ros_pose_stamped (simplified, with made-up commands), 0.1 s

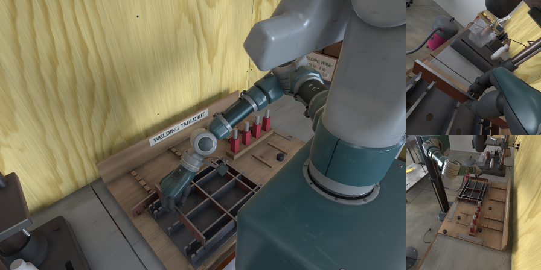R 416 7 119, 1 16 -99, 5 99 16, 1, tips 16 40 124, 24 56 125, 6 56 125, -10 42 57, -21 38 54. Base. Camera 17 239 749, 58 -53 -62, -70 -71 -6
pose: {position: {x: 0.4162, y: 0.0066, z: 0.1186}, orientation: {x: 0.028, y: 0.997, z: 0.078, w: 0.002}}
gripper: {position: 0.0006}
thumb: {thumb_x: 0.0157, thumb_y: 0.0402, thumb_z: 0.1240}
index: {index_x: 0.0239, index_y: 0.0560, index_z: 0.1247}
middle: {middle_x: 0.0064, middle_y: 0.0557, middle_z: 0.1248}
ring: {ring_x: -0.0100, ring_y: 0.0419, ring_z: 0.0565}
little: {little_x: -0.0209, little_y: 0.0380, little_z: 0.0538}
base: {forward: 0.0000, left: 0.0000, turn_left: 0.000}

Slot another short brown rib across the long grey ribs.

pose: {position: {x: 0.4153, y: 0.0095, z: 0.1120}, orientation: {x: 0.002, y: 0.998, z: 0.055, w: -0.004}}
gripper: {position: 0.0000}
thumb: {thumb_x: 0.0181, thumb_y: 0.0607, thumb_z: 0.1157}
index: {index_x: 0.0210, index_y: 0.0450, index_z: 0.1209}
middle: {middle_x: 0.0055, middle_y: 0.0458, middle_z: 0.1197}
ring: {ring_x: -0.0106, ring_y: 0.0415, ring_z: 0.0567}
little: {little_x: -0.0203, little_y: 0.0379, little_z: 0.0540}
base: {forward: 0.0000, left: -0.0001, turn_left: 0.000}
